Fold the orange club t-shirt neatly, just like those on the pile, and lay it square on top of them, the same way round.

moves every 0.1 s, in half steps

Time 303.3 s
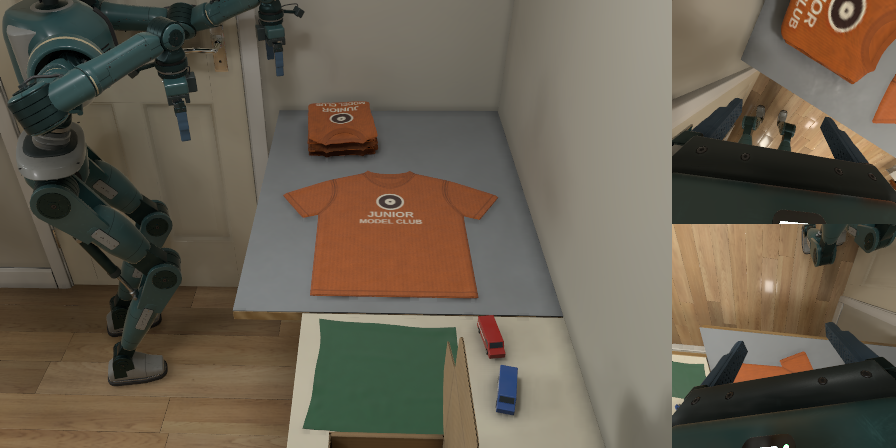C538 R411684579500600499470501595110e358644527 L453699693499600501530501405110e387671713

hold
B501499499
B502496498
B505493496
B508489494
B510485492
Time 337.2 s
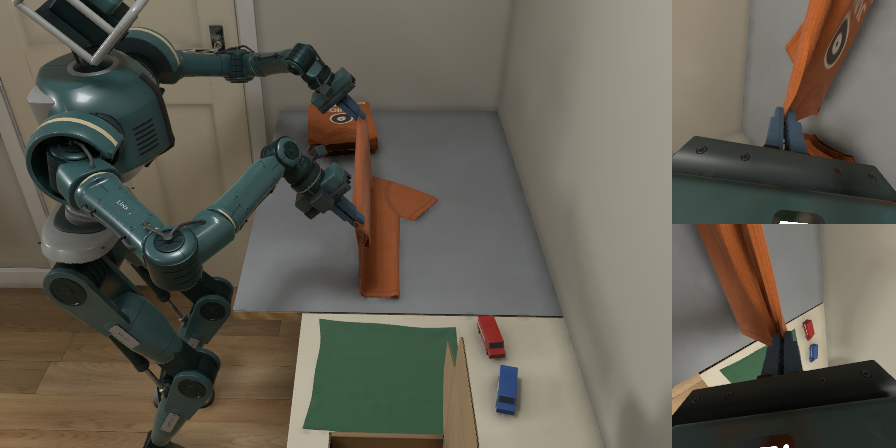C538 R509706513568573498573432497003e432673452 L513704622568573497427568503004e430690675

R468532501 L468532501
R468532501500500504500 L468532501500500504500
R468532501 L468532501
R468532499500500504500 L468532501500500504500
R468532499 L468532501
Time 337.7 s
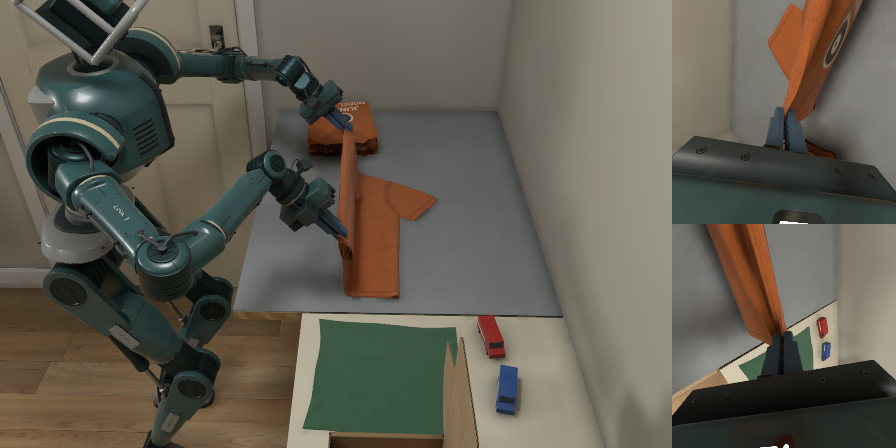C538 R501714513566575498575434497003e428676449 L505712622566575497425566503004e424692679

R468532501500502502500 L468532501
R468532501500500504500 L468532501502500502500
R468532501 L468532501500500504500
R468534499 L468532501
R468532501500502502500 L468532501500500502500e479496515
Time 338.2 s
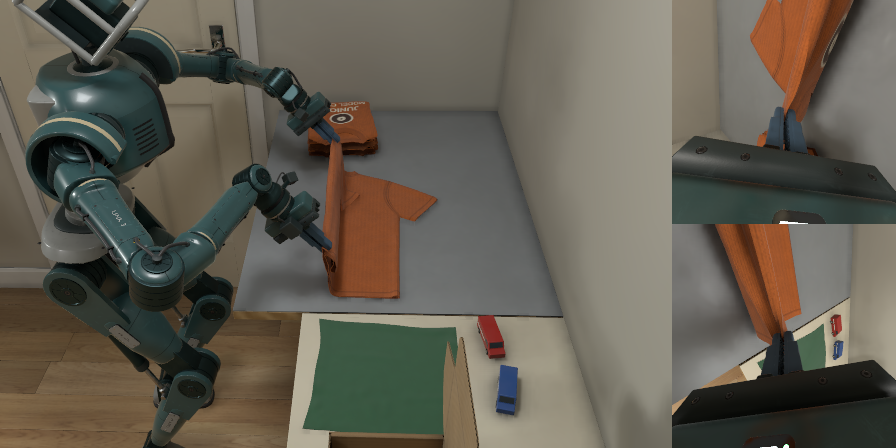C538 R492723513565576498576435497003e425680447 L497721622565576497424565503004e417693683

R468532501 L466532501
R468532501 L468530501
R468532499 L468532501
R468532499 L468532501
R468532501 L468532503
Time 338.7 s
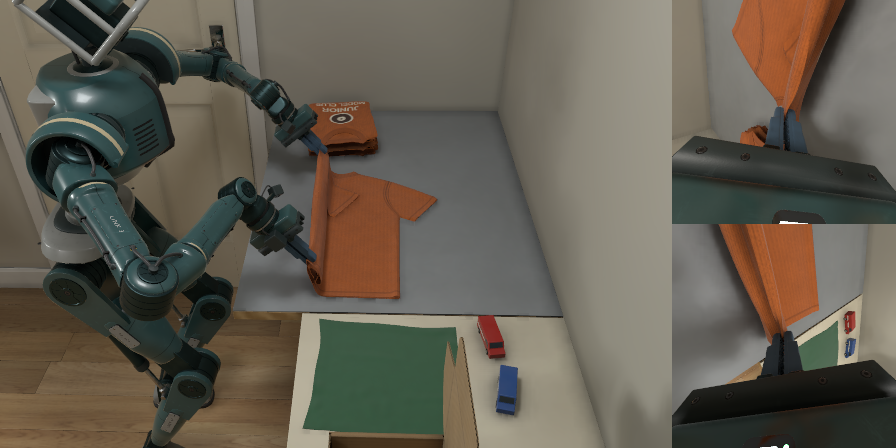C538 R484731514564577497576436497003e421684446 L488729622565576497424565503004e411693686

R468532501 L468532501
R468530501 L468532501
R468532501 L468532501
R468532501 L468530503
R468530499 L466530501
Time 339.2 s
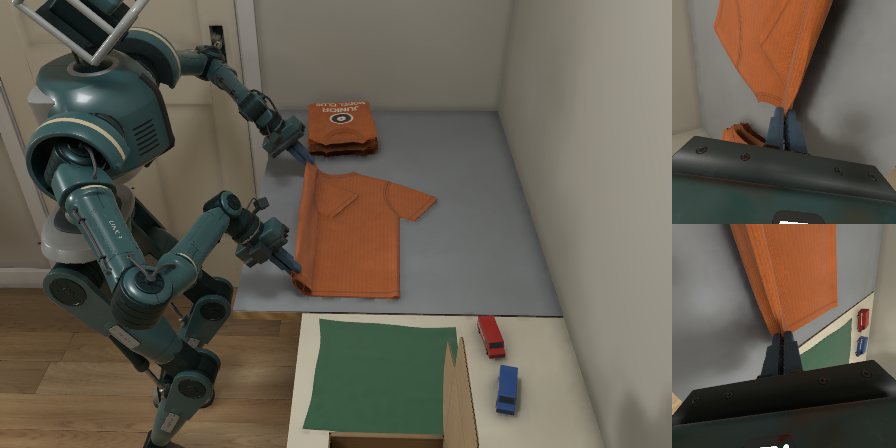C538 R475740514564576497576436497003e418688445 L479738623565576497424565503004e405693688

R466530499e490504496 L466530501
R468528501e508480496 L468528501
R474524503e534448501 L474522501
R480516505500500502500e559418514 L480516501500500502500
R482514501e573396531 L484512501
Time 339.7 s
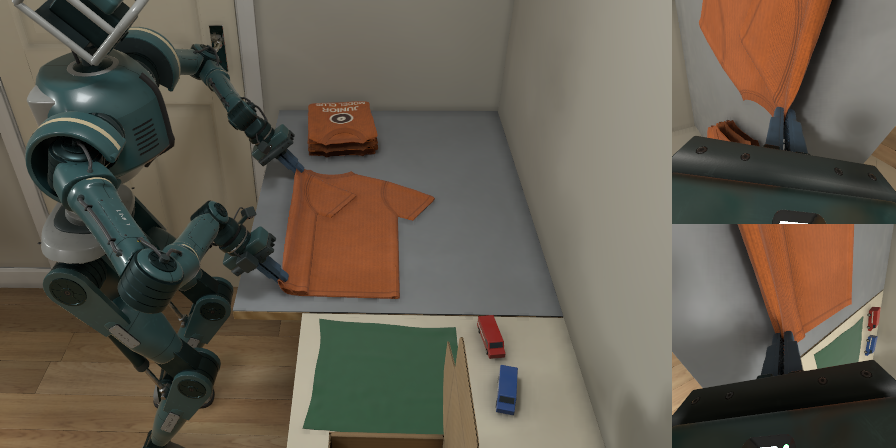C538 R468745516565576498576435497003e423679446 L472744623564577498423564503004e401693690

R482514507502500504500e588376559 L486512502
R484514497498500502500e595360595 L488510500
R493506480494504502500e567386586 L492508500
Re528440543 L496504500
R500502490 L498500500
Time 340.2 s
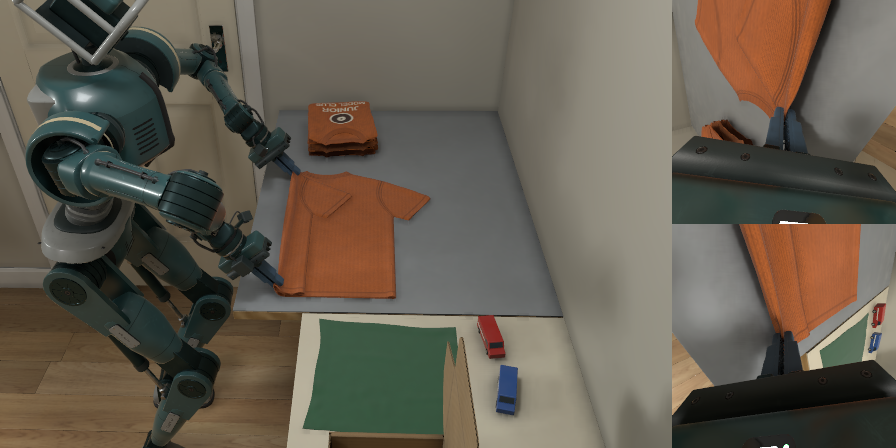C538 R466747515564577498577436497003e441652462 L470745623564577497423564503004e399692690

hold
hold
hold
hold
R500500500500500498510 L500500502500500500510
R500500500500500498507 L500500502500500500507
